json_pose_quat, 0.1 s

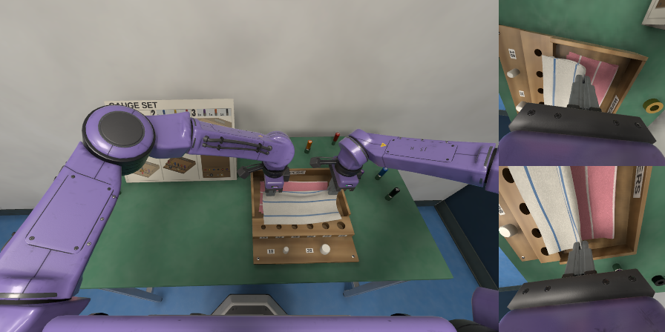R 478 -272 91, -1 0 -100, 100 2 -1, 3. L 473 -67 92, -1 0 -100, 100 2 -1, 3. Base. Head 0 54. Camera 124 0 712, 59 0 -81, 0 -100 0
{"right": {"position": [0.478, -0.272, 0.091], "rotation": [0.003, -0.698, -0.716, 0.006], "gripper": 0.003}, "left": {"position": [0.473, -0.067, 0.092], "rotation": [0.005, -0.699, -0.715, 0.003], "gripper": 0.003}, "base": [0.000, 0.000, 0.000], "head": [0.002, 0.941]}

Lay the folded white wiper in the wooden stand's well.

{"right": {"position": [0.516, -0.271, 0.058], "rotation": [0.001, -0.698, -0.716, 0.002], "gripper": 0.000}, "left": {"position": [0.512, -0.064, 0.059], "rotation": [0.001, -0.699, -0.715, 0.000], "gripper": 0.000}}
